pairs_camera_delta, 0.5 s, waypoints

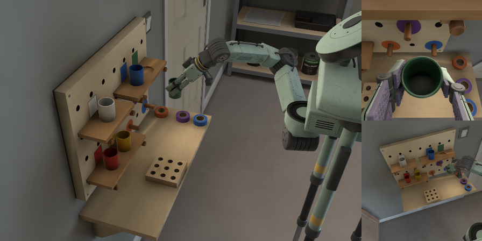R -23 -137 1518, -64 46 61, 32 -56 76, 50. Base. Camera 1100, 2 -80 -60

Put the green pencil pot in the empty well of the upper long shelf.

position x=-46 y=-100 z=-78 rotation rx=+0.1 ry=-0.6 rz=+0.0 grip=-5 | base forward=-1 left=+0 turn_left=+0.0
